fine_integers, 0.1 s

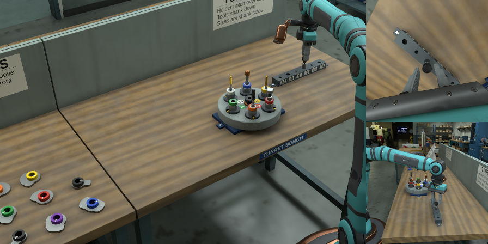R 731 -263 90, 1 0 -100, -87 50 0, 37. Base. Camera -675 1038 1102, 72 -37 -59, -47 -88 -3
73134,-26279,9015,-15711,27125,-17,3660,0,0,0

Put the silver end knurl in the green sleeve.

73164,-26277,7810,-15713,27125,-32,3660,-12,-17,1
